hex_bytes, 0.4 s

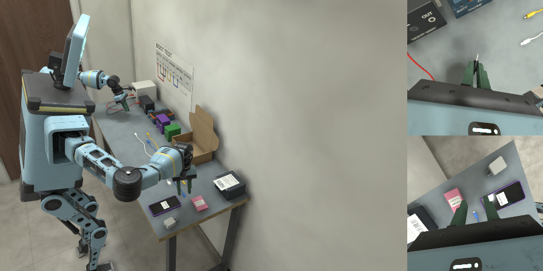R -19 941 883, 8 96 -26, -96 0 -28, 36. L -458 968 1645, 35 93 -5, -13 -1 -99, 9. Base. Camera 1907, 4 57 82, 100 -7 0

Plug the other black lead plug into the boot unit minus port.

800800800800800800AB274244B7749EB80D326FFF800800800
